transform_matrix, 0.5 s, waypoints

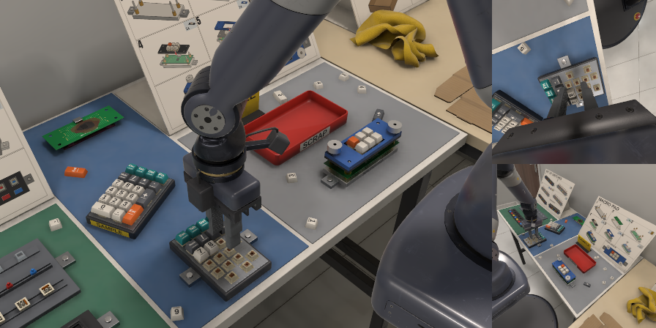R 377 204 858, -4 1 -100, -99 15 4, 28. Base. Camera -11 604 1477, 49 -57 -66, -76 -65 0
matrix: -0.154 -0.987 -0.037 0.377 -0.988 0.154 0.008 0.204 -0.002 0.037 -0.999 0.858; gripper: 0.028
base: 0.000 0.000 0.000

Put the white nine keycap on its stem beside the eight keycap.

matrix: -0.401 -0.916 -0.008 0.411 -0.915 0.400 0.051 0.020 -0.043 0.028 -0.999 0.871
